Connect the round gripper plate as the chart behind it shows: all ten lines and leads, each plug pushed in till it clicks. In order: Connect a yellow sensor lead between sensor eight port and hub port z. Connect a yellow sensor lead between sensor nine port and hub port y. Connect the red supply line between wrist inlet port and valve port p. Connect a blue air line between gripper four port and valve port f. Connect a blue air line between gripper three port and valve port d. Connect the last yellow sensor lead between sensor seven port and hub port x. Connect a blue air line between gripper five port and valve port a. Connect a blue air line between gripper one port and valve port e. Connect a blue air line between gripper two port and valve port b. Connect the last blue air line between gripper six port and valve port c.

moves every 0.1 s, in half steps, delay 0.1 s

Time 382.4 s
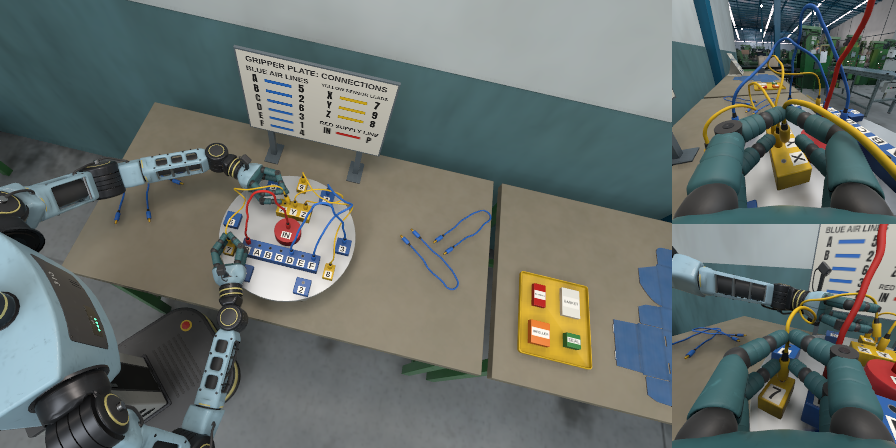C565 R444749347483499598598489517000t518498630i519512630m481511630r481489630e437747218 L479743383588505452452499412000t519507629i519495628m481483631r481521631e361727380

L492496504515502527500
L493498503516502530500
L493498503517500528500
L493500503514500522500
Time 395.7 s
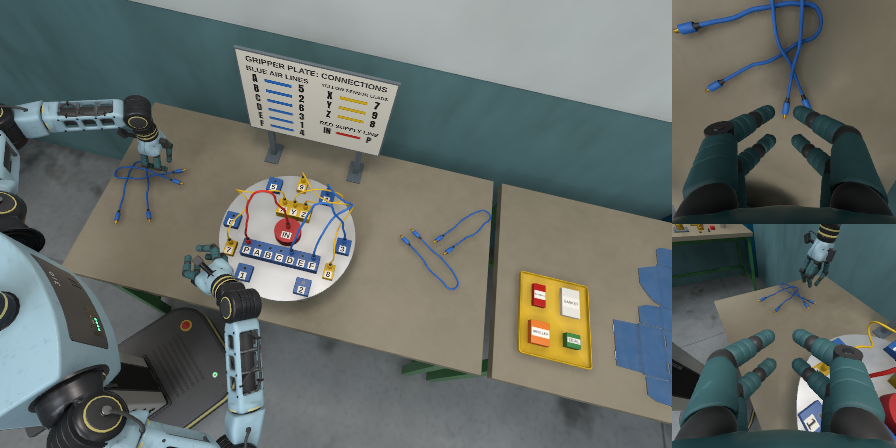C565 R431726326440554558565492575017t518483631i519517631m481517631r481483631e469720221 L381762416497600498526503596018t519517631i519483631m481483631r481517631e312693391

R455458513470474470500 L488574507503518492500
R462466510475478473500 L496562499
R474476506483484479500 L498544496
R484484502 L498522496
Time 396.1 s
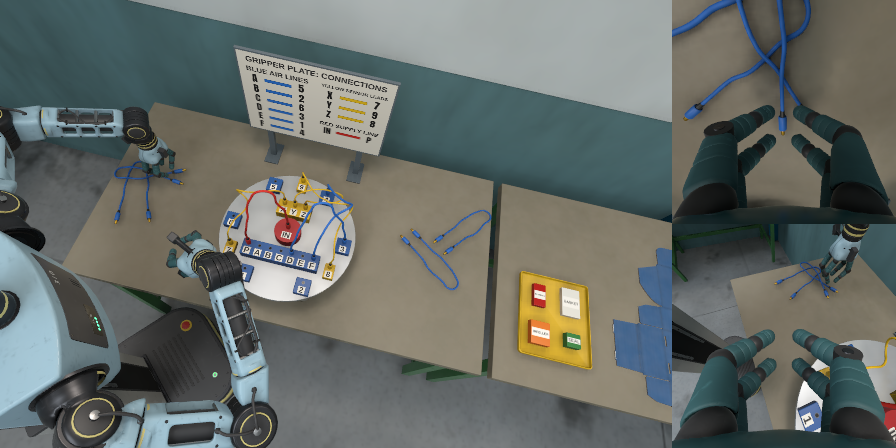C565 R424721328443572540554495584017t518483631i519517631m481517631r481483631e474713239 L379773417500600499534501594018t519517631i519483631m481483631r481517631e311695391

R492492497496496495500
hold
hold
hold
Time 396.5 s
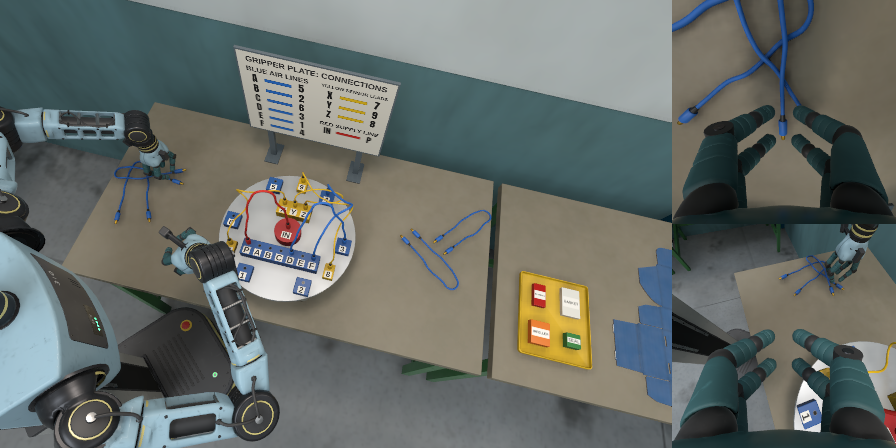C565 R424720328444574538552496585017t518483631i519517631m481517631r481483631e475712242 L379774417500600499534501594018t519517631i519483631m481483631r481517631e311695391

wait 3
R501498496502500501500 L502498497
hold
hold
R499500497
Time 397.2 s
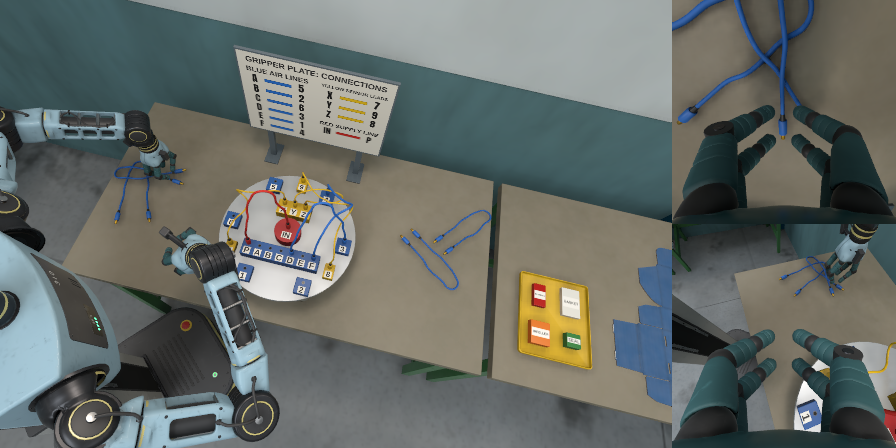C565 R424720328444573538552496585017t518483631i519517631m481517631r481483631e475712241 L380774417500600499534501594018t519517631i519483631m481483631r481517631e312695391

hold
hold
L508502491t500501500i500499500m500499500r500501500
L518508488503498499500
L523522484503496499500
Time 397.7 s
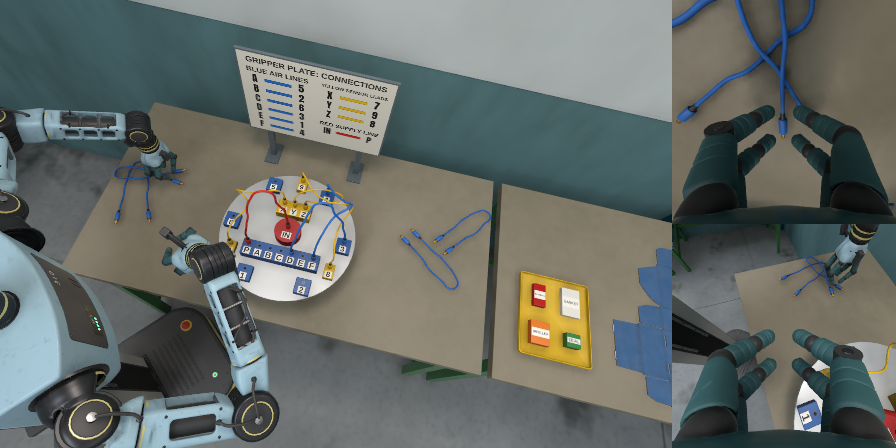C565 R424720328444573538552496585017t518483631i519517631m481517631r481483631e474712241 L381775416500600500534500594019t519518631i519482631m481483631r481517631e312696391

L521534487r500501500
L514544490
L506544495
L502532497
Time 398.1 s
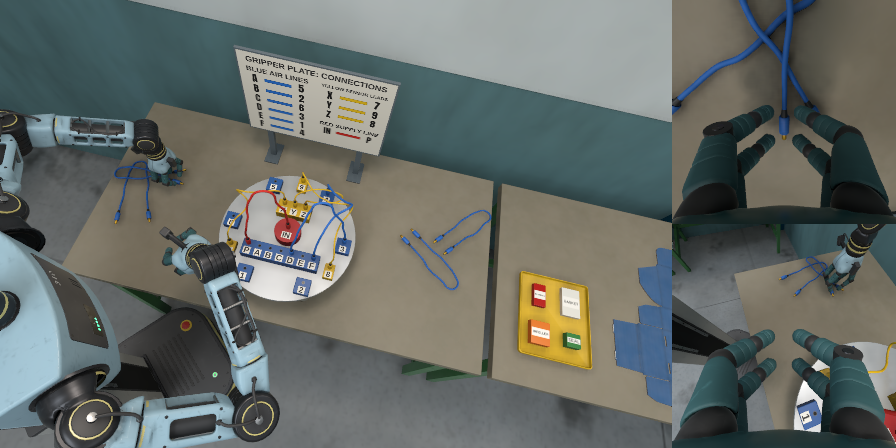C565 R424720328444573538552496585017t518483631i519517631m481517631r481483631e474712241 L384782415500600500532500595020t519518631i519482631m481482631r481518631e316700392

L499520497
L497508498
L493502500
L487500501
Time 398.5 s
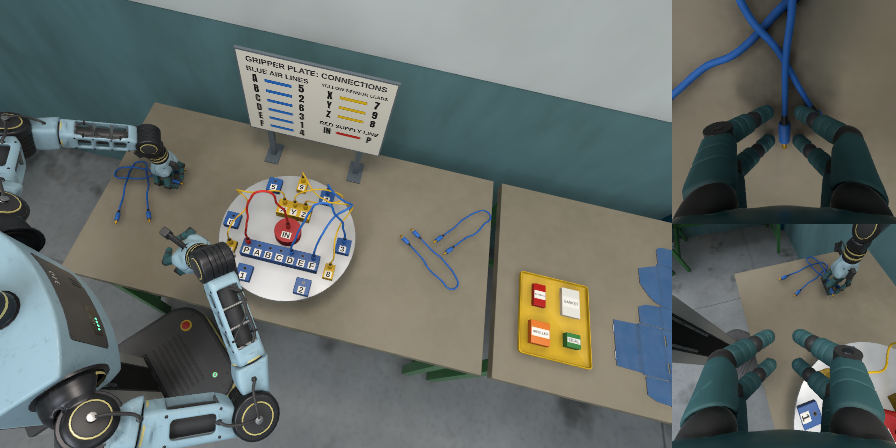C565 R424720328444573538552495585017t518483631i519517631m481517631r481483631e474712241 L384785415500600500532500595020t519518631i519482631m481482631r481518631e316701392

L484498502
L483498503
L483498503
hold
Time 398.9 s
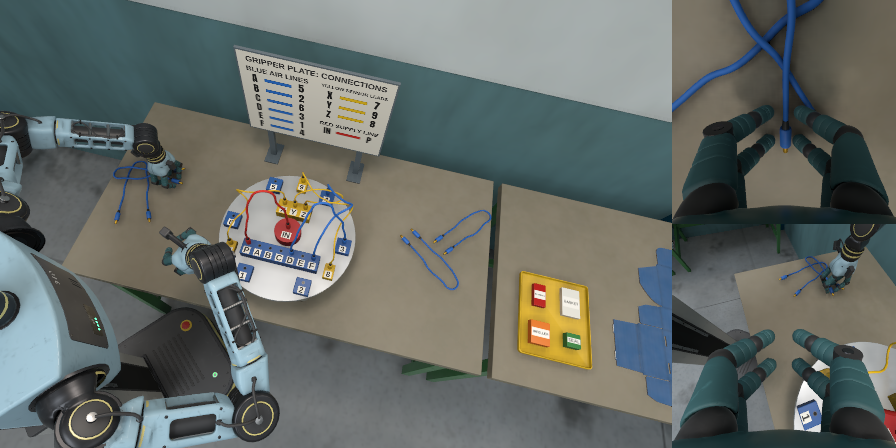C565 R424720328444573538552496585017t518483631i519517631m481517631r481483631e474712241 L381785416500600500532500595020t519518631i519482631m481482631r481518631e314700391

hold
hold
L498498499
hold
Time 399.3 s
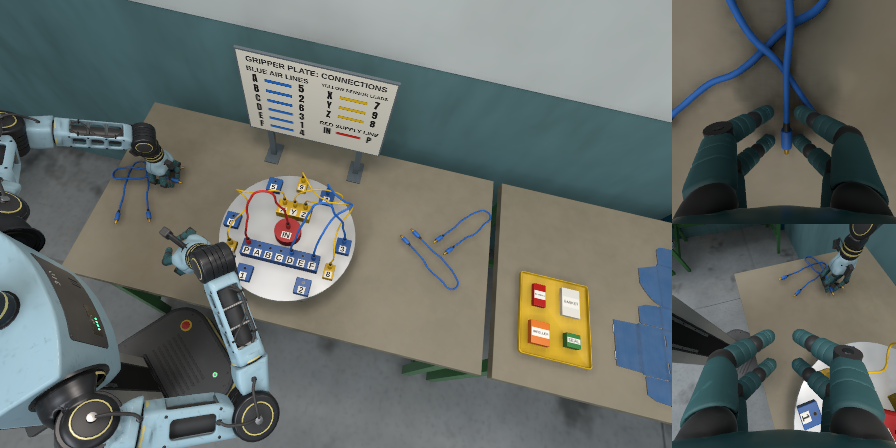C565 R424720328444573538552496585017t518483631i519517631m481517631r481483631e474712241 L380785416500600500532500595020t519518631i519482631m481482631r481518631e314700391

hold
hold
L497500498500498500500
L494500501
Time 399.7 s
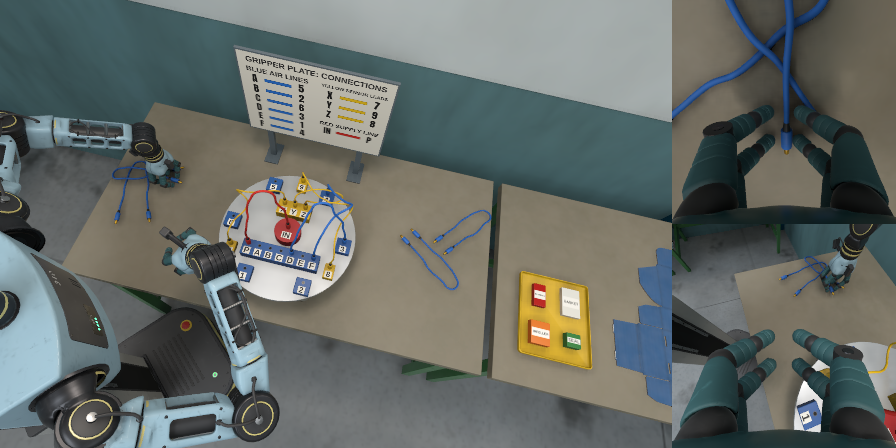C565 R424720328444573538552496585017t518483631i519517631m481517631r481483631e474712241 L380785416500600500532500595020t519518631i519482631m481482631r481518631e314700391

L493502503
L492504504500498500500
L493506503
L494508501499498502500
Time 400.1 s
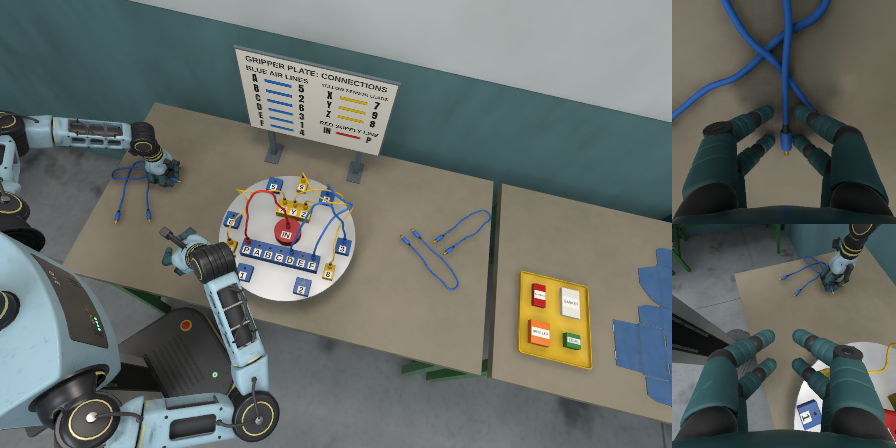C565 R424720328444573538552495585017t518483631i519517631m481517631r481483631e474712241 L379785417500600500531500595019t519518631i519482631m481482631r481518631e313699391

L496510499
L496512499
Lt500500501
hold
Li500500501m500500501
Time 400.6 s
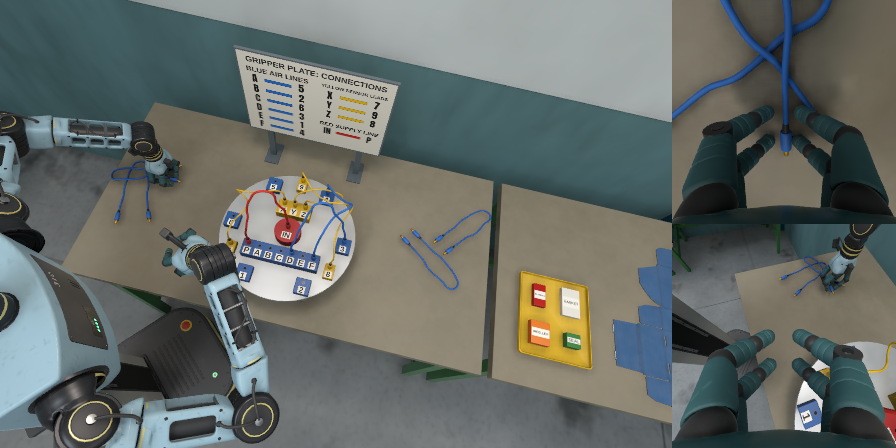C565 R424720328444573538552495585017t518483631i519517631m481517631r481483631e474712241 L379785417500600500530500595019t518518631i519482631m481482631r481517631e314700391

Lr500501501
hold
Lr500502501
L496516499
L496518499
L496520499
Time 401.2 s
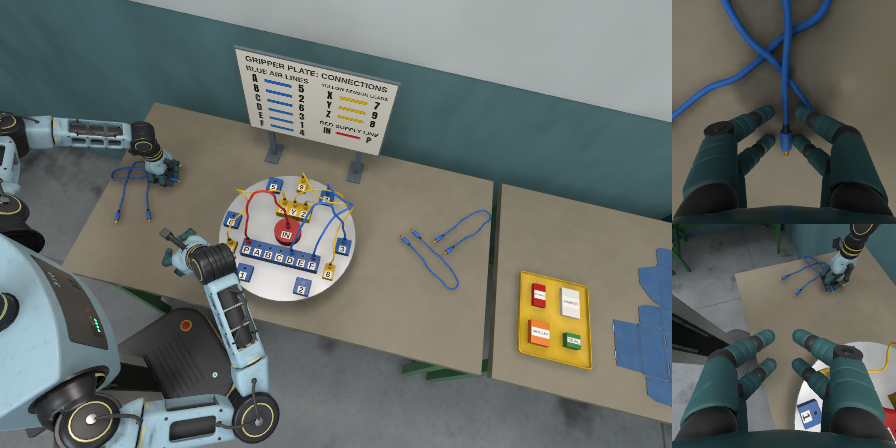C565 R424720328444573538552495585017t518483631i519517631m481517631r481483631e474712241 L379785417500600500530500595019t518518631i519482631m481482631r481517631e314700391

hold
hold
Lt500495500i500505500m500505500r500496500
Lr500495500
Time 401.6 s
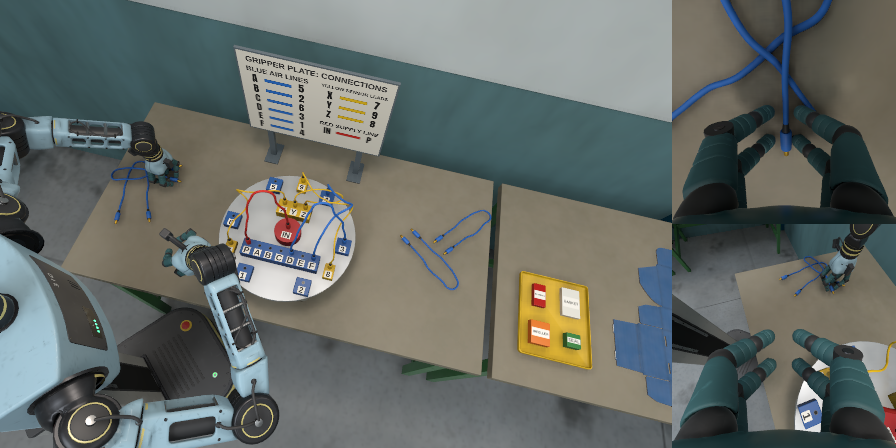C565 R424720327444573538552495585017t518483631i519517631m481517631r481483631e474713241 L379785417500600500530500595019t518518631i519482631m481482631r481517631e314700391

Lt500494500
Lt500494500i500505500m500505500r500495500
Lt500495500i500505500m500505500r500495500
Lt500495500i500505500r500495500
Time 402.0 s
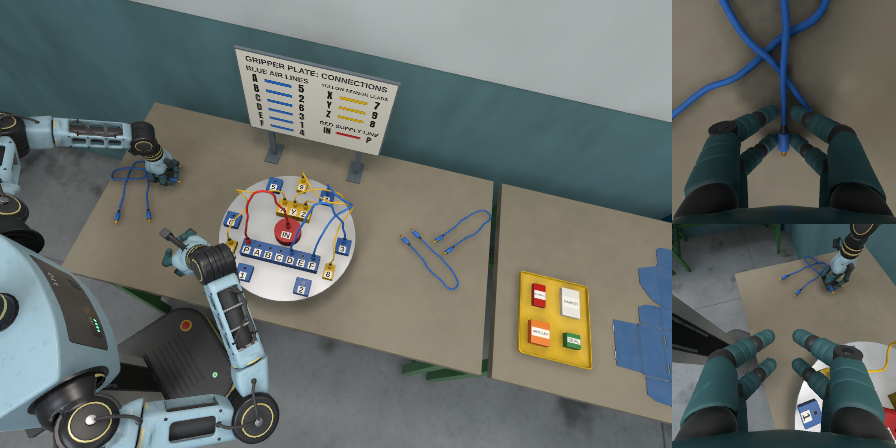C565 R424720328444573538552495585017t518483631i519517631m481517631r481483631e474713241 L379785417500600501530499595007t518511631i519488631m481486631r481514631e314700391

Lt500495500i500505500m500500499r500499500
Lt500495500i500505500m500499500
Lt500494500
Li500506500
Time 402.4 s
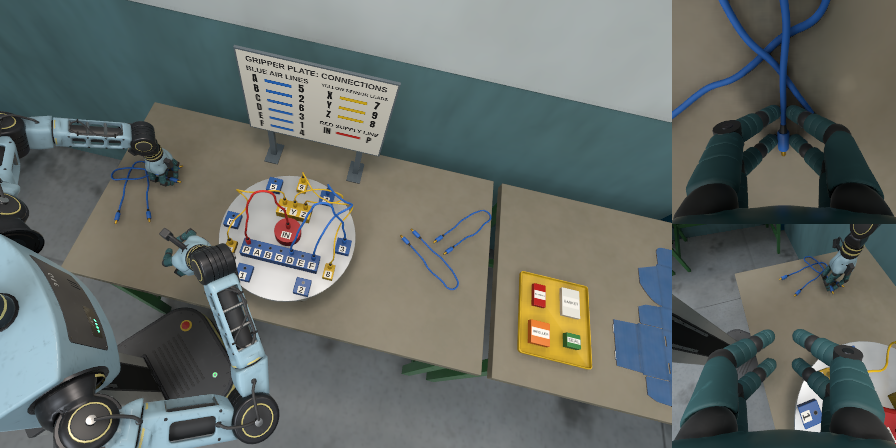C565 R424720328444573538552495585017t518483631i519517631m481517631r481483631e474713241 L379785417499600501530499595003t518509632i519489632m481485631r481514631e314700391

Lt500493499
Lt500494499i500507499
Lt500489495i500515493m500513495r500487495
Lt500480489i500527484m500526487r500474486
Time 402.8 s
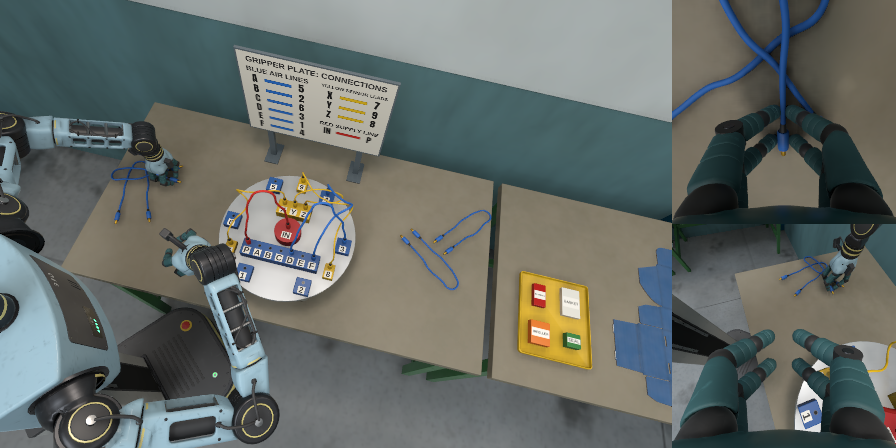C565 R424720328444573538552495585017t518483631i519517631m481517631r481483631e474713241 L379785417499600501530499595002t518508632i519490632m481487631r481512631e314700391

Lt500474484i500536476m500534480r500466479
hold
Li500535477
hold
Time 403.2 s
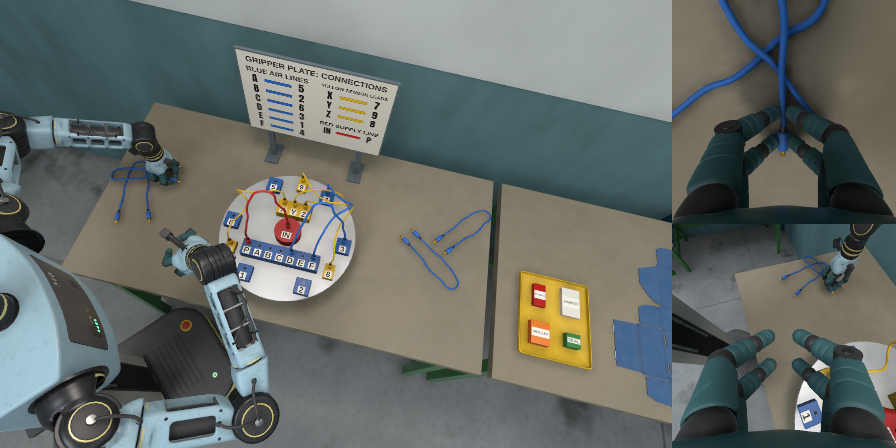C565 R424720328444573538552495585017t518483631i519517631m481517631r481483631e474713241 L379785417499600501531499595002t518508632i519490631m481488630r481511630e314700391

hold
R499500502498498499500t500497500i500503500m500503500r500497500 L495508497
R498502499498496499500 L496494495496500499500
R499502497498494499500 L496472495494498501500
R500502493498494499500 L499446494492496504500
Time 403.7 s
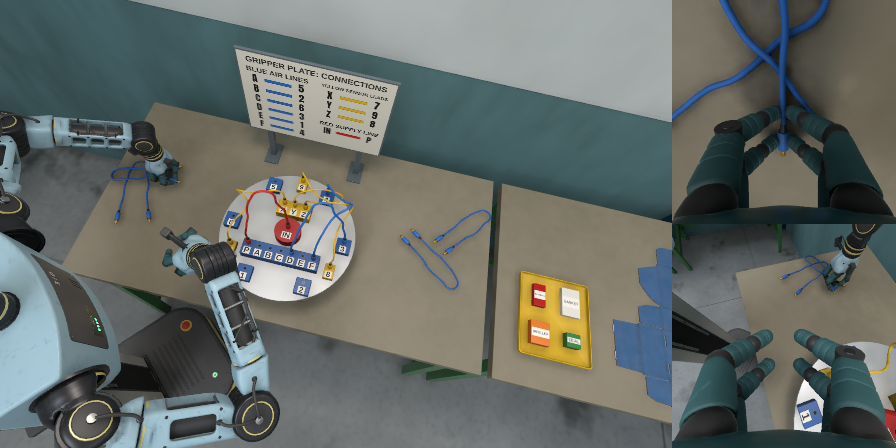C565 R424720328443574536550496586022t518480631i519519631m481519631r481481631e475712242 L379784417499600499530501595002t518508632i519490631m481488630r481511630e313699391

R500502490497492498500 L502420494489492509500
R501502488497492498500 L506406492485490512500
R501504491497492498500 L506400492482488512500
R503504492498492499500 L506398492478486511500
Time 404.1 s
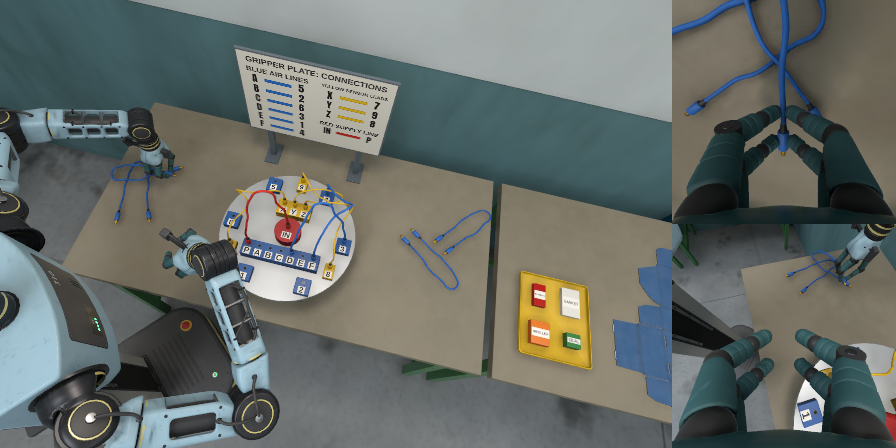C565 R424720327442575532546497589023t518480631i519520631m481520631r481480631e475712242 L379769416494599492525510596002t518508632i519490631m481488630r481511630e314696392

R500504493499492497500 L505398489477484509500
R498504492499494497500 L507398486478482504500
R498502492498494496500 L506400485480480501500
R500502493497494498500 L507400483479478498500
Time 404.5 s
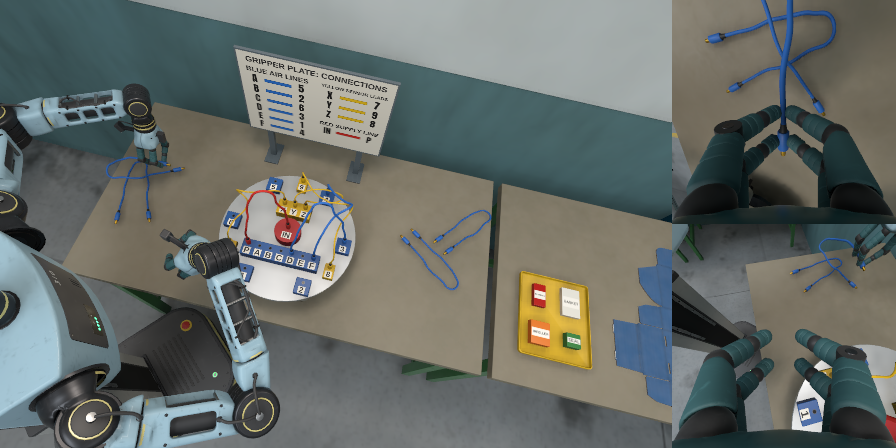C565 R424721326442576529542497591023t518480631i519520631m481520631r481480631e475712243 L380752414492597478514522596002t518508632i519490631m481488630r481511630e315694393

R500502493498494499500 L505400482479476495500
R500504493498494499500 L506400480481474492500e496474502
R500504493499494497500 L507402478482472490500e491474499
R500504493499494497500 L507402476483470489500
